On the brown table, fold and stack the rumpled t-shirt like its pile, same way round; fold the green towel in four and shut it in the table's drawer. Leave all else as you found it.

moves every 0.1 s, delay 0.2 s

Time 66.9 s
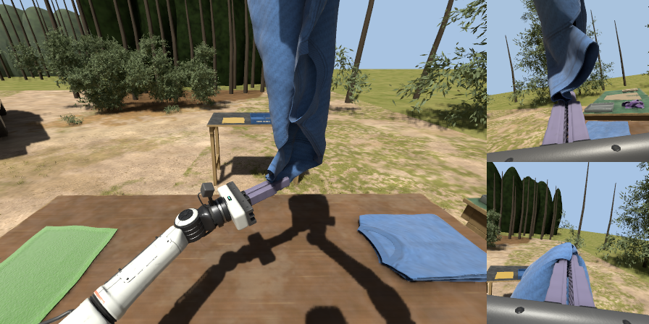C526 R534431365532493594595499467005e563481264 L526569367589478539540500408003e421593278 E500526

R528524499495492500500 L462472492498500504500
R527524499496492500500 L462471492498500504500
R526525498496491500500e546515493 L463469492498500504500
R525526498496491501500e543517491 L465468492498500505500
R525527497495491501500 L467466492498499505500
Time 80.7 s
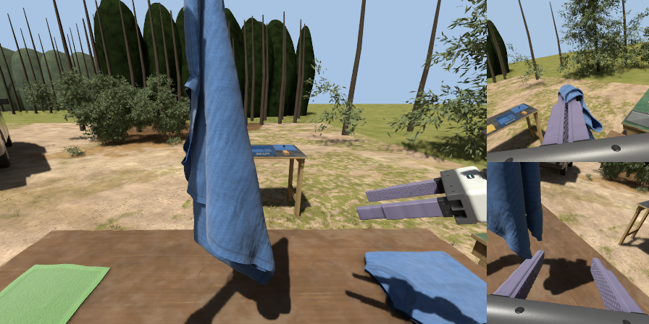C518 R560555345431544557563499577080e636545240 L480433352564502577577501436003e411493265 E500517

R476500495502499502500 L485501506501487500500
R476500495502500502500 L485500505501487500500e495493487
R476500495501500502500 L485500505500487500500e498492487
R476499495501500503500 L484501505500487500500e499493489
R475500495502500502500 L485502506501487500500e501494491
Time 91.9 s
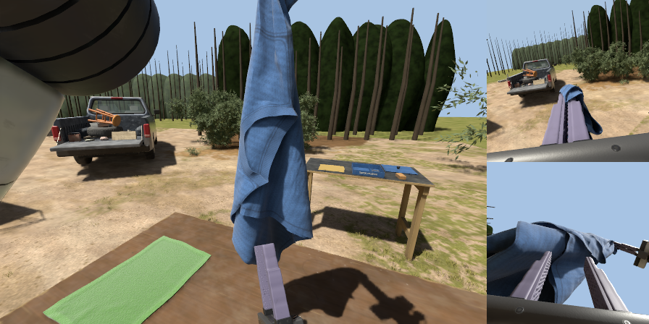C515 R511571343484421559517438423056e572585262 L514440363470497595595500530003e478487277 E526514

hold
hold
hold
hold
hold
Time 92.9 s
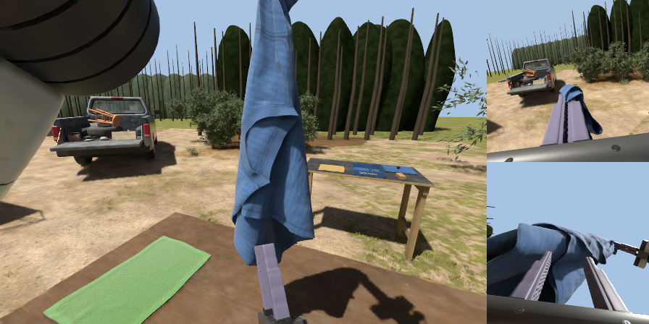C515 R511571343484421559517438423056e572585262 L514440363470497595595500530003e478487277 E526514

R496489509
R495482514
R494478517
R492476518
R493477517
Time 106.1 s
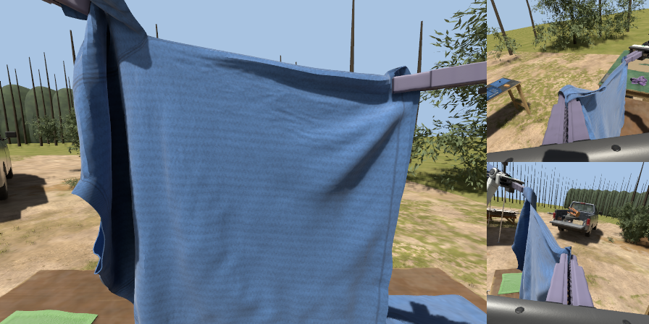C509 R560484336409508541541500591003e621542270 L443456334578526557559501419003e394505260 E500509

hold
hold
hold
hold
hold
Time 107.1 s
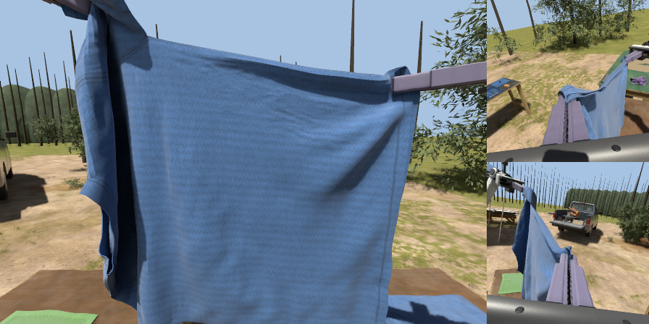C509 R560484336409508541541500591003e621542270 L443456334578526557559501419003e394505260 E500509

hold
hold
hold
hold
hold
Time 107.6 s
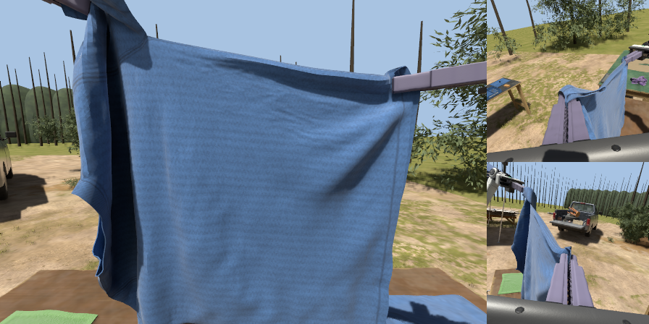C509 R560484336409508541541500591003e621542270 L443456334578526557559501419003e394505260 E500509

hold
hold
hold
hold
hold
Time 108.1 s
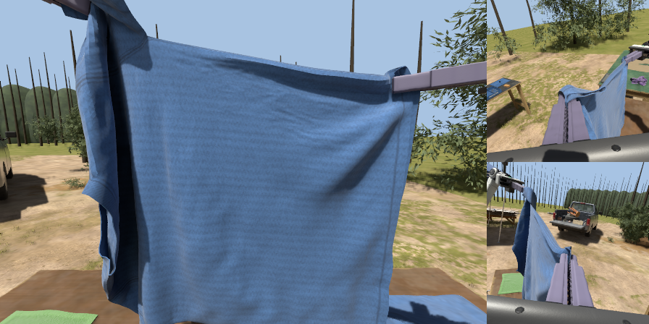C509 R560484336409508541541500591003e621542270 L443456334578526557559501419003e394505260 E500509

hold
hold
hold
hold
E501499
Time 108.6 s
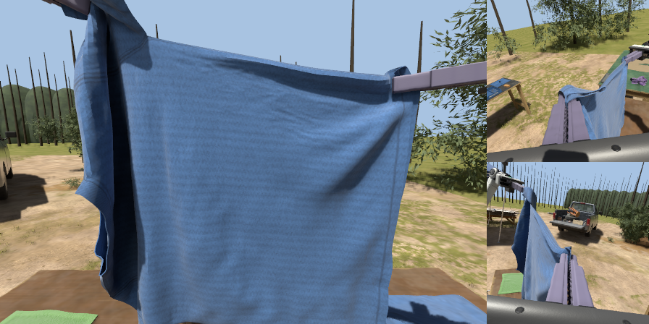C509 R560484336409508541541500591003e621542270 L443456334578526557559501419003e394505260 E500509

E512484
E532457
E552430
E561418
E554429
E534455
hold
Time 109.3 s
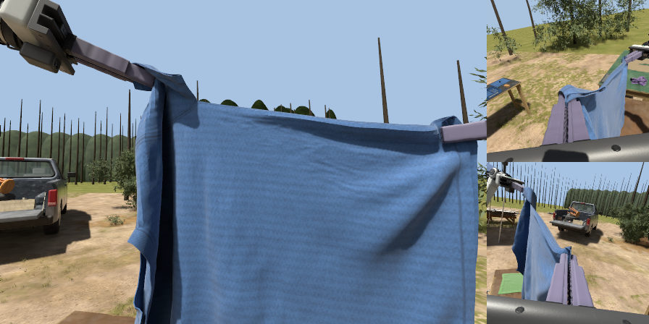C492 R582490323420508559559500581003e628549245 L467463346588526539541501409003e404512284 E512492

hold
hold
hold
hold
hold
R500497490499499500500 L499500490500503500500
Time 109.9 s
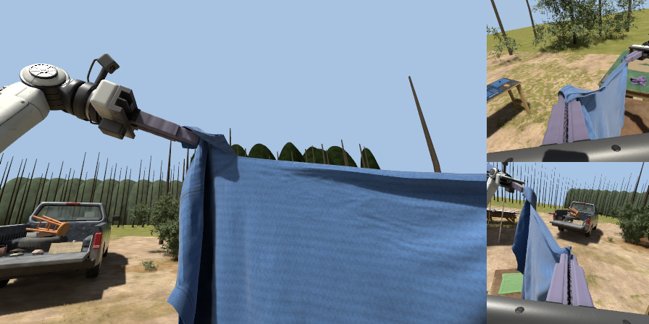C486 R590493317425508566566500575003e629551236 L477465350591526532533501406003e409514294 E517486

R499495479499497500500 L497500479500505500500
R499492467500495499500e504497486 L494500468500507500500e486505495
R498491458500494499500 L494501460499509500500e484507494
R497492454500493500500 L493502456499510500500e484509495
R497494454500493500500 L493503455500511500500e484510495
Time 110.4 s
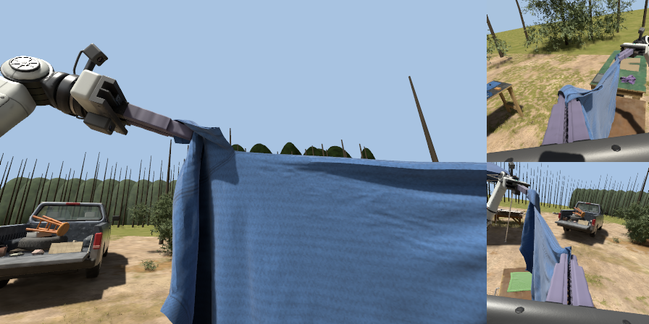C486 R590490304421509561561500579003e631550231 L476466337594526523523500403003e403516292 E517486

R496496455500493500500 L493504455500511500500
R495497455499493500500 L492504454499511500500
R495499454499493499500 L492506454499510501500
R495501454499494498500 L492508455500509503500
R495502455499495498500 L492510455500509503500e489505493
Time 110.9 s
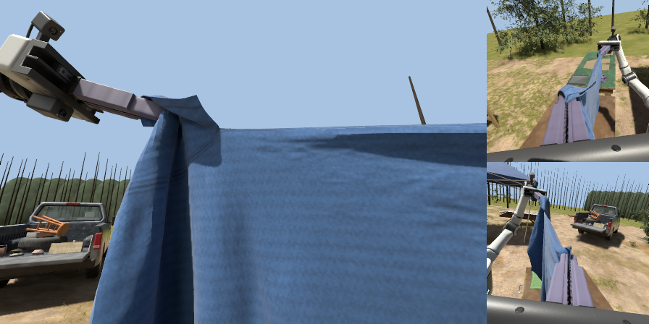C486 R587488276414510550550500586003e633552221 L472469310596527504504500400003e395522289 E517486

R495502455499495498500 L492512456500509503500e488506492
R494503455499494498500e502502480 L491514456500509504500e489507493
R494504458499495498500 L491514458500508504500
R495504466499496499500 L493512466500507502500
R496503477499497499500 L495509476500505502500
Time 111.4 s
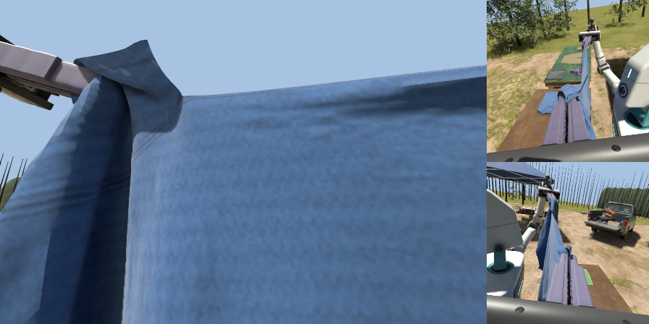C486 R584489252411513543543500590003e635553210 L467476286594533490489500401003e388526286 E517486

R498502489 L497505489
hold
R500500500500499500500 L500500500500501500500
R500500500
hold
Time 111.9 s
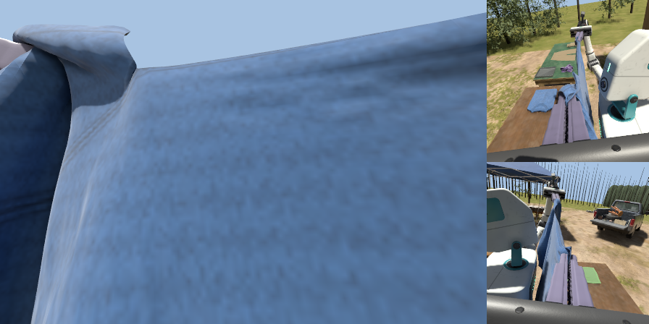C486 R583490248410514540541500591003e635554208 L466478281593534486486500401003e387527285 E517486

E499503
E496518
E491544
E485576
E478606
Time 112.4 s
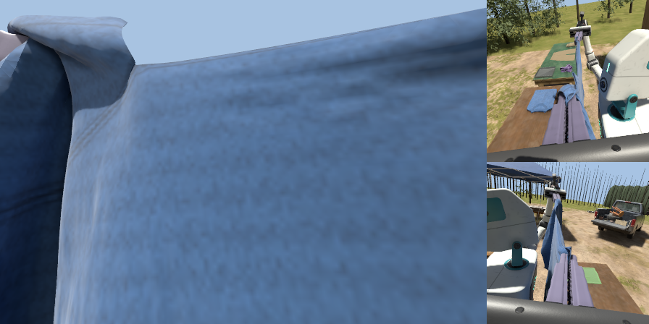C492 R583488248409514538539500592003e635551210 L465475279593534489488500401003e386525281 E516492

E473630
E470646
E468654
E468653
E470642
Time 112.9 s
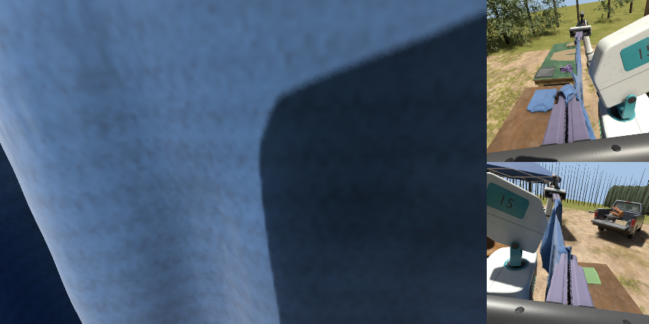C530 R580472257404514526526500597003e636536225 L459460272594534501501500400003e380510263 E508529

E475623
E480596
E487564
hold
hold
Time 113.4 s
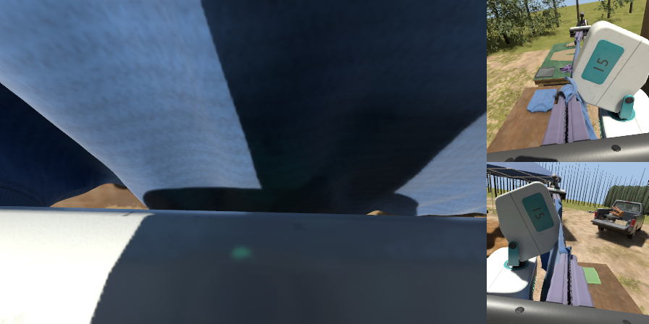C568 R575458275402514513513500599003e635522251 L453446274593534513514500401003e376496255 E500567

hold
hold
hold
hold
hold
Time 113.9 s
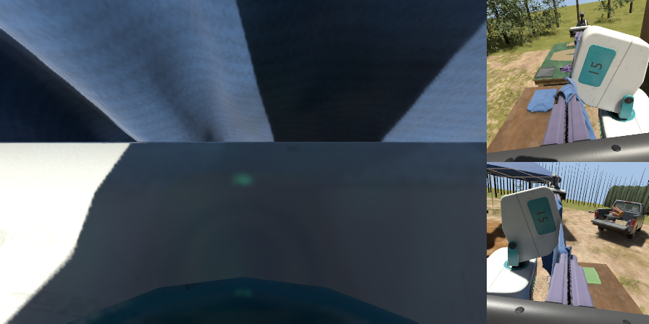C569 R574458276402514512513500599003e635522252 L453445274593534514515500401003e376495254 E500569

hold
hold
hold
hold
hold
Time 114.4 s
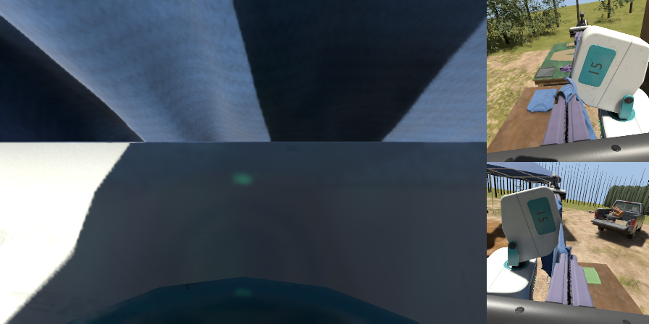C569 R574458276402514512513500599003e635522252 L453445274593534514515500401003e376495254 E500569

hold
hold
hold
hold
hold
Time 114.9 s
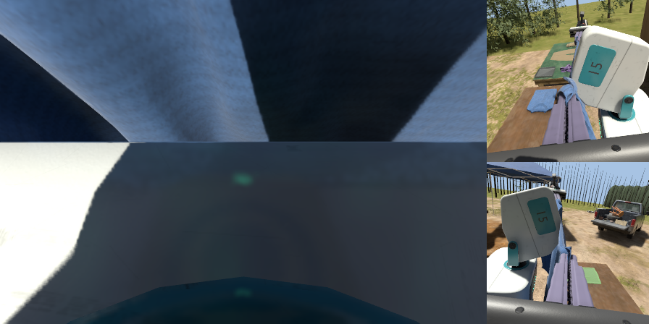C569 R574458276402514512513500599003e635522252 L453445274593534514515500401003e376495254 E500569

hold
hold
hold
hold
hold
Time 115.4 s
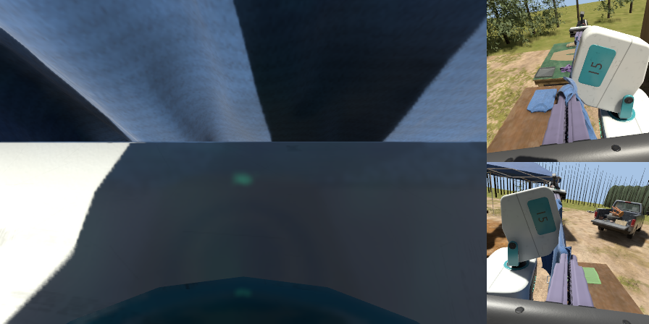C569 R574458276402514512513500599003e635522252 L453445274593534514515500401003e376495254 E500569

hold
hold
hold
hold
hold
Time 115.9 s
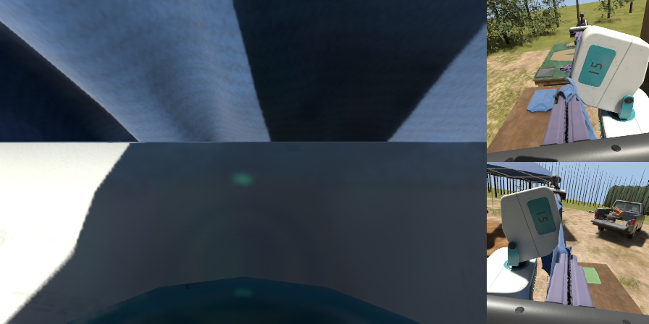C569 R574458276402514512513500599003e635522252 L453445274593534514515500401003e376495254 E500569

hold
hold
hold
hold
hold
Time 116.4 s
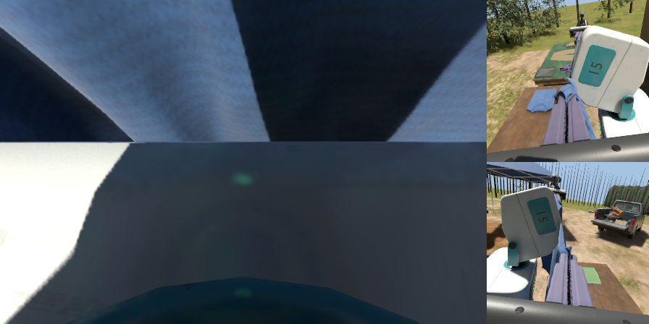C569 R574458276402514512513500599003e635522252 L453445274593534514515500401003e376495254 E500569

hold
hold
hold
E500497
E500479
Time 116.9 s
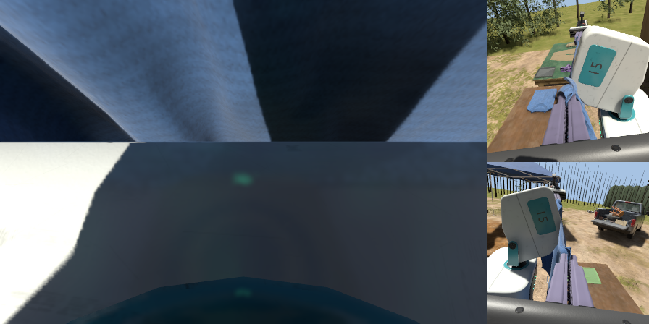C569 R574458276402514512513500599003e635522252 L453445274593534514515500401003e376495254 E500569

E500452
E500429
E500426
E500446
hold
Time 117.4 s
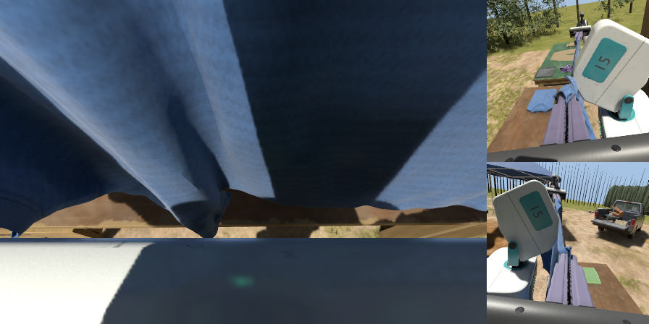C555 R574462272402514512512500599003e635526248 L453450270593534514515500401003e376500250 E500554

hold
hold
hold
hold
hold
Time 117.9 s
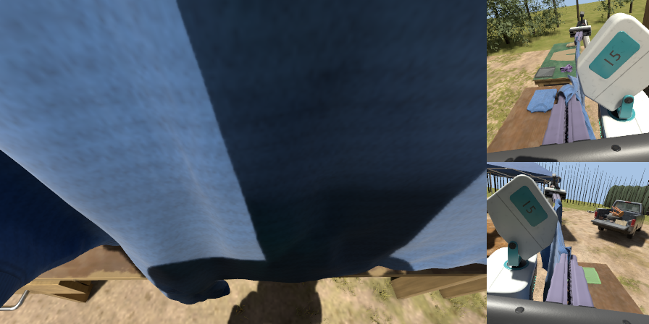C549 R574464270402514512512500599003e635528247 L453452268593534514515500401003e376502249 E500549

hold
hold
hold
hold
hold
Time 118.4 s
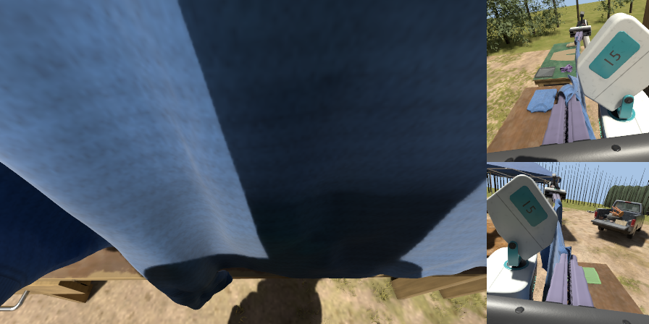C549 R574464270402514512512500599003e635528247 L453452268593534514515500401003e376502249 E500549

hold
hold
hold
hold
hold
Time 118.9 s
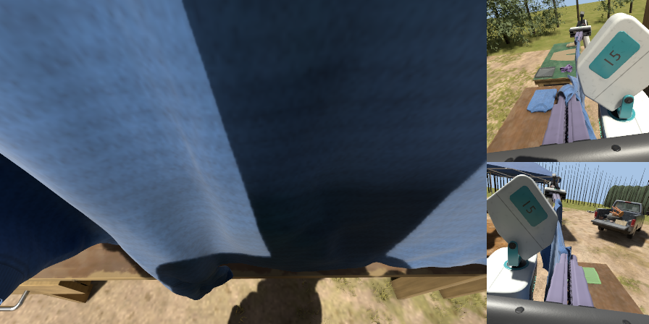C549 R574464270402514512512500599003e635528247 L453452268593534514515500401003e376502249 E500549

hold
hold
hold
hold
hold
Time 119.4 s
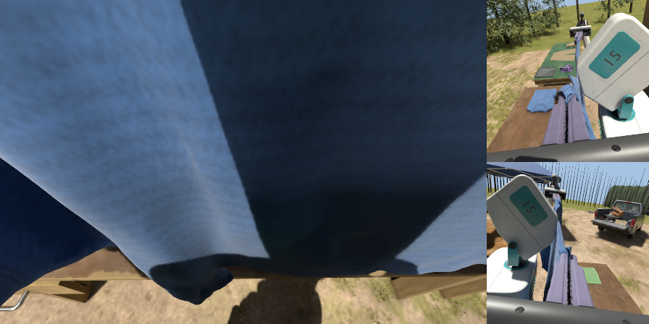C549 R574464270402514512512500599003e635528247 L453452268593534514515500401003e376502249 E500549

hold
hold
hold
hold
hold
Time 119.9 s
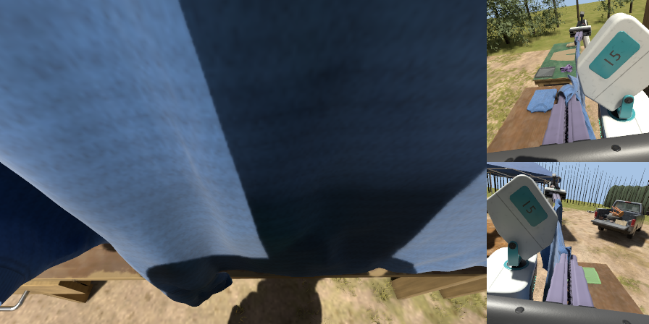C549 R574464270402514512512500599003e635528247 L453452268593534514515500401003e376502249 E500549

hold
hold
hold
hold
hold
